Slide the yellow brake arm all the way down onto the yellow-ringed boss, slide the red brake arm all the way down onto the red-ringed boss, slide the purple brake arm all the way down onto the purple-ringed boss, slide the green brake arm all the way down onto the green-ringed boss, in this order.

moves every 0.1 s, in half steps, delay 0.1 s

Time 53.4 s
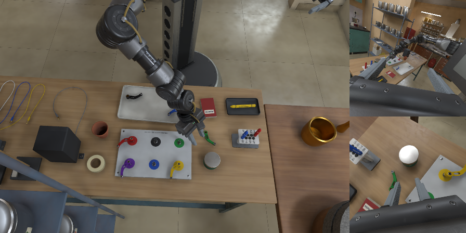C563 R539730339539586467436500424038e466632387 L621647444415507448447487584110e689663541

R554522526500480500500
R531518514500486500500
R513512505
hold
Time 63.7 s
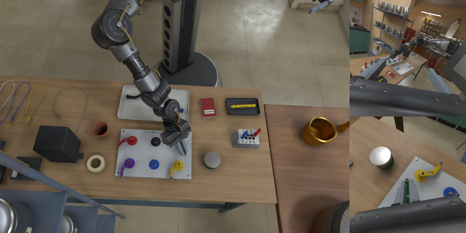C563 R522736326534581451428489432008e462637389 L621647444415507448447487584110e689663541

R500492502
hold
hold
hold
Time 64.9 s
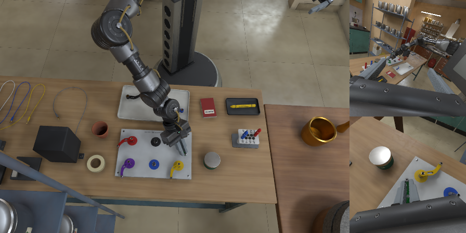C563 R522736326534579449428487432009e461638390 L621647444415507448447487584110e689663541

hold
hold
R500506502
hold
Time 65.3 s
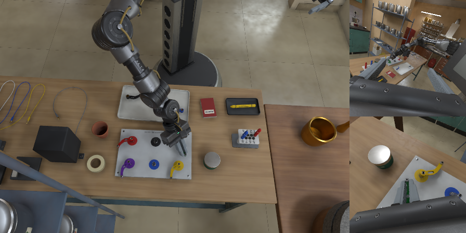C563 R522737326534579449428487432009e461639390 L621647444415507448447487584110e689663541

hold
R500500500
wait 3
R500500500500500500518
hold
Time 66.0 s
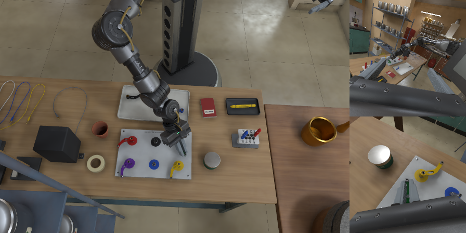C563 R522737326534579449428487432009e461639390 L621647444415507448447487584110e689663541

hold
hold
hold
R499496504
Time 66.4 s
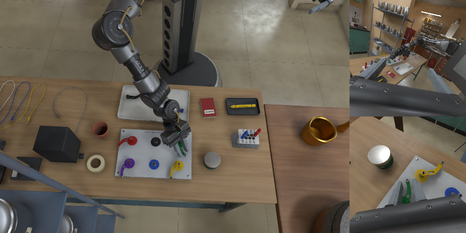C563 R522737326534579449428487432027e462639390 L621647444415507448447487584110e689663541

R496490511500500500511
R492472520
R488456531
R487436545
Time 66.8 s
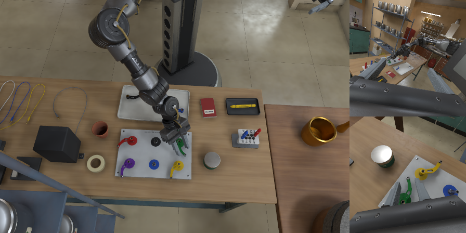C563 R521734329534579449428487432038e459637391 L621647443415507448447487584110e689663541

R489424555
R490416561
R491416565
R492418563
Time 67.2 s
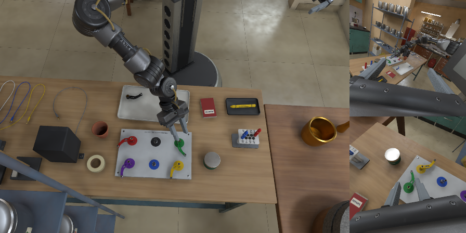C563 R518719340534579449427487432038e447630396 L621647444415507448447487584110e689663541

R493424558
R494440544
R496458531
R497480517
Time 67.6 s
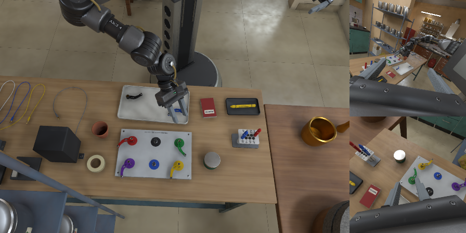C563 R517704351534579449428487432038e437626403 L621647444415507448447487584110e689663541

hold
R500500500
hold
hold
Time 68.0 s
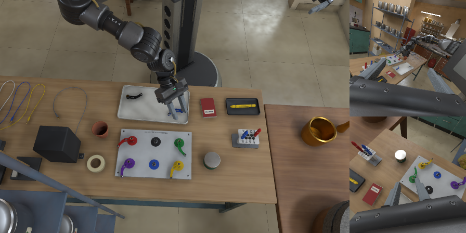C563 R517703352534579449428487432038e436626404 L621647444415507448447487584110e689663541

hold
hold
hold
hold
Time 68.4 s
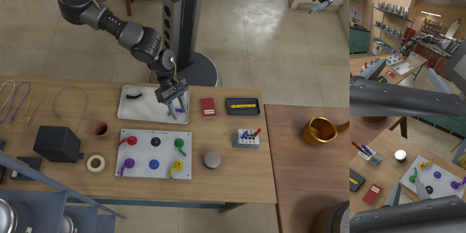C563 R517703352534579449428487432038e436626404 L621647444415507448447487584110e689663541

hold
hold
hold
hold
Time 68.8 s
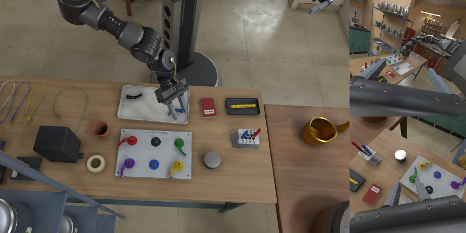C563 R517703352534579449428487432038e436626404 L621647444415507448447487584110e689663541

done
